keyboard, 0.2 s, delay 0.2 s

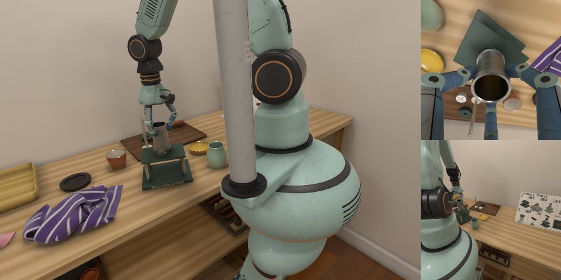R -191 312 750, -1 100 0, -96 -1 -27, 45, tips 0 -30 146, 27 15 146, -26 15 146. Base. Camera 1300, -3 44 90, 100 7 0

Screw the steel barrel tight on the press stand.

> e23 x15
